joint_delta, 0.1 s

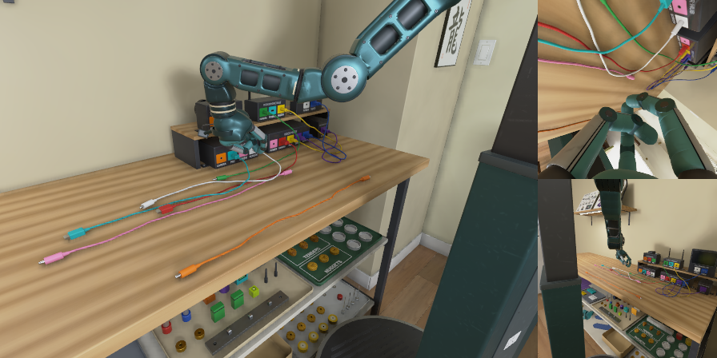R joints -57 35 65 -4 -104 129, 377 306 105, 21 -67 -71, 21 -68 71, 12, tips 0 30 106, 6 3 149, -6 3 148. Torso joints 770. Base. Camera -311 623 370, 81 -41 -42, -45 -89 1

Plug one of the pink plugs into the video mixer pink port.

R495505492500503502496t500500500i491494494m509495495
